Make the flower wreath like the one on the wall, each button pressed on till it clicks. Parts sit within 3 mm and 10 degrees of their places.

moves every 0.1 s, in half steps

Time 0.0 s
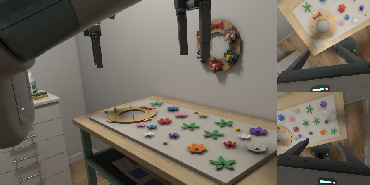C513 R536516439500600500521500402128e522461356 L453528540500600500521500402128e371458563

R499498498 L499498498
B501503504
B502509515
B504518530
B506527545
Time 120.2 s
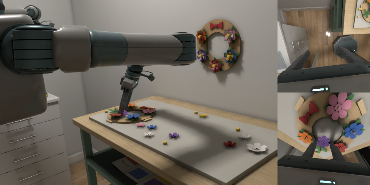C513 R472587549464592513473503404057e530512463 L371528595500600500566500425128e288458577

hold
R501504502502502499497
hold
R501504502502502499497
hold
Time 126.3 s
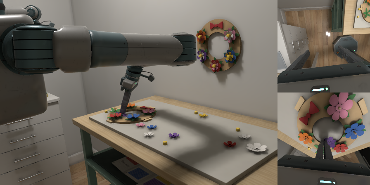C513 R472587549465593514473504404000e530512463 L371528595500600500566500425128e288458577

hold
hold
R503490497500500500500
R508480494
R511474493500492494500
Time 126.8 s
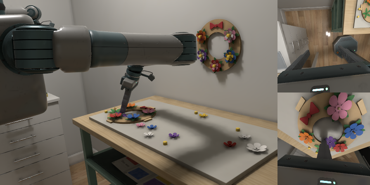C513 R473586549464592514473504404000e530512462 L371528595500600500566500425128e288458577

R513476491498482487500
R511480491498472479500
R512486489496466474540
R512488489496462472540
R512490487497462470535e479452542
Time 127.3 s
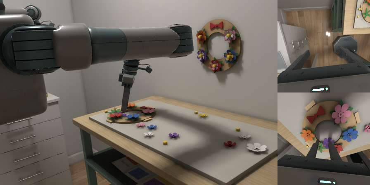C513 R475583547476597506493505400047e529505467 L371528595500600500566500425128e288458577

R511492485497460470500e477456541
R509492484497462470500
R508494481497462470500
R508496481496462472500
R507498485497470476500
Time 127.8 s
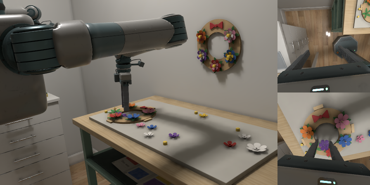C513 R477582545496600501520502402047e525497473 L371528595500600500566500425128e288458577

hold
hold
hold
R501498498500498500500
hold
hold
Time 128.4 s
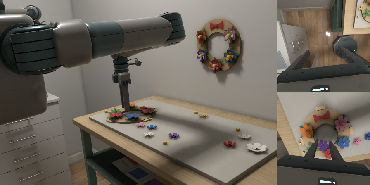C513 R477582544500600500525500403047e524495475 L371528595500600500566500425128e288458577

R499508496500508500500
R500518494500514500500
R500528494500516500500
R499532496500514500500
R499532498
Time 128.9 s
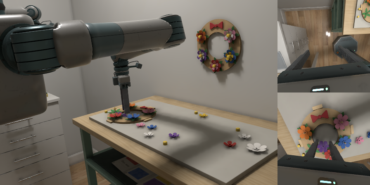C513 R477586544500600499519499402047e524498475 L371528595500600500566500425128e288458577

R499528498
R499520498
hold
hold
R499500496500500500497
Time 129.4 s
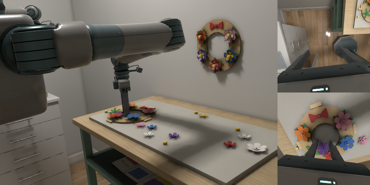C513 R477590544500600500517500401047e523500476 L371528595500600500566500425128e288458577

R499498496500500500496
hold
R501498498500500500497
hold
R501498498502500501497
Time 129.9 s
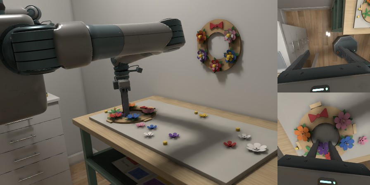C513 R477590544500600499517499401040e523500476 L371528595500600500566500425128e288458577

hold
hold
hold
R499498498500500500497
R499498498500500500496
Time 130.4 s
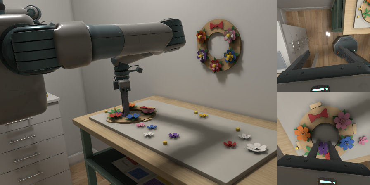C513 R477590544500600500517500401037e524500475 L371528595500600500566500425128e288458577

hold
hold
R501498498
R501498498500500500497
R501498498500500500496
R499498498500500500509
